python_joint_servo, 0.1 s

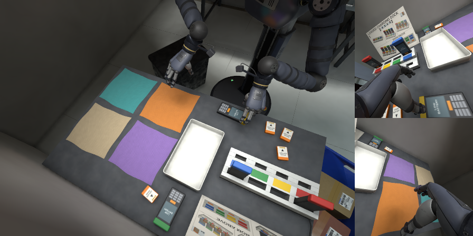R joints 85 13 -91 83 -130 76 -104, 623 21 200, 0 0 -100, 100 0 0, 96, tips 15 -12 123, 21 106 124, 4 106 125, -13 107 122, -28 104 102. L joints 10 30 -12 125 5 -102 62, 477 302 125, 8 -9 -99, -74 -67 0, 84, tips 15 3 124, 24 -96 125, 7 -96 125, -10 -41 66, -22 -39 60. Torso joints 743. Base. Camera 942 512 891, -23 -42 -88, -82 58 -6
right.servo_j([1.481, 0.221, -1.596, 1.443, -2.275, 1.320, -1.818])
right.gripper.move(0.096)
right.move_thumb(0.015, -0.012, 0.123)
right.move_index(0.021, 0.106, 0.124)
right.move_middle(0.004, 0.106, 0.125)
right.move_ring(-0.013, 0.107, 0.122)
right.move_little(-0.028, 0.104, 0.102)
left.servo_j([0.167, 0.532, -0.204, 2.183, 0.080, -1.777, 1.082])
left.gripper.move(0.084)
left.move_thumb(0.015, 0.003, 0.124)
left.move_index(0.024, -0.096, 0.125)
left.move_middle(0.007, -0.096, 0.125)
left.move_ring(-0.010, -0.041, 0.066)
left.move_little(-0.022, -0.039, 0.060)
torso.move(0.743)
base.move(0.000, 0.000, 0.000)

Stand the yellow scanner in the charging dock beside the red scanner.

right.servo_j([1.481, 0.221, -1.596, 1.441, -2.275, 1.319, -1.819])
left.servo_j([0.065, 0.563, -0.187, 2.218, 0.152, -1.632, 1.022])
left.move_little(-0.021, -0.039, 0.060)
